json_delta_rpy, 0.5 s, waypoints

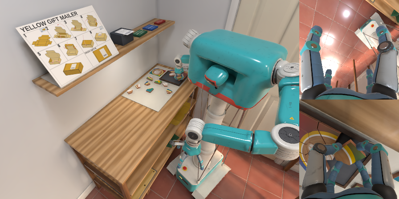R -184 -518 883, -16 -4 -99, 98 -6 -16, 42, tips 0 -29 123, 28 0 122, 0 27 122, -29 0 122. L 461 139 1042, 0 0 -100, 0 -100 0, 126, tips 0 73 123, 73 0 123, 0 -73 123, -73 0 123. Base. Camera 851 364 1797, -45 -60 -66, -77 63 -5

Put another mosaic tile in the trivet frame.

{"right": {"position": {"x": -16.9, "y": -5.1, "z": -8.4}, "rotation": {"roll": 3.4, "pitch": 1.4, "yaw": 19.9}, "grip": 0.22, "thumb": {"thumb_x": 0.0, "thumb_y": 15.3, "thumb_z": -5.5}, "index": {"index_x": -22.0, "index_y": -1.0, "index_z": -9.0}, "middle": {"middle_x": 0.0, "middle_y": -21.0, "middle_z": -9.0}, "ring": {"ring_x": 22.0, "ring_y": -1.0, "ring_z": -9.0}}, "left": {"position": {"x": 0.1, "y": 0.1, "z": 0.2}}}
